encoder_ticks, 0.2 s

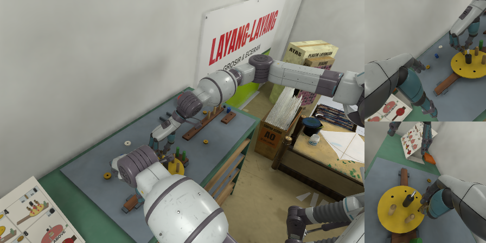R joints 111 18 -94 83 68 -47 28, 819 162 921, 2 4 -100, 70 71 5, 4, tips 22 46 153, 34 71 155, 9 71 154. L joints 98 64 -66 89 84 -60 -4, 812 420 1002, -1 0 -100, -90 44 0, 119, tips 21 14 152, 34 -129 154, 9 -130 155. Torso joints 442. Base. Camera 499 808 1677, 27 -73 -63, -92 -39 7
3306,2257,980,2996,2823,1518,2362,4,22,46,153,34,71,155,9,71,154,3162,2779,1295,3063,3007,1368,2004,119,21,14,152,34,-129,154,9,-130,155,442,0,0,2048

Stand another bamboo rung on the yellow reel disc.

3299,2260,983,2994,2828,1525,2358,0,23,54,151,33,66,153,9,68,154,3162,2779,1295,3064,3007,1368,2004,119,21,14,152,33,-130,154,9,-130,155,442,0,0,2048
